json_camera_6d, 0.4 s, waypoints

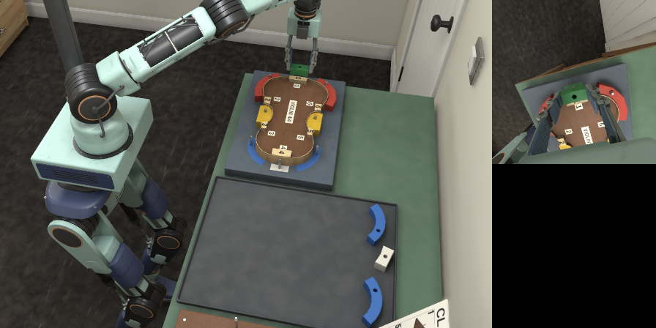R 170 -312 1681, 0 67 74, 98 15 -13, 55. Base. Camera 1150, 0 -66 -75
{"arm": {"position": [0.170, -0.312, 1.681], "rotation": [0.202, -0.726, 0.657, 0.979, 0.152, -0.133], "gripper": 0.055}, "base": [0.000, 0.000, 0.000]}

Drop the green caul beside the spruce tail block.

{"arm": {"position": [0.170, -0.306, 1.688], "rotation": [0.201, -0.727, 0.657, 0.980, 0.152, -0.132], "gripper": 0.045}, "base": [0.000, 0.000, 0.000]}
